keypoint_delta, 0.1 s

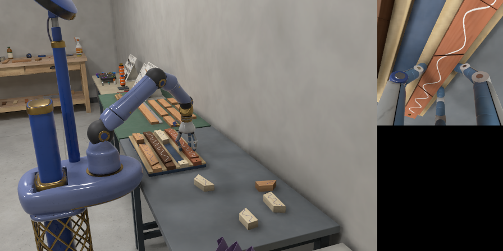R -30 757 1891, 0 100 0, 95 0 32, 63, tips 0 -40 151, 34 20 150, -33 21 151. Base. Camera 807, -1 32 95, 100 3 0

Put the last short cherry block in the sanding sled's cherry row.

R501489500494501499506501503t500497498i503502499m497501499
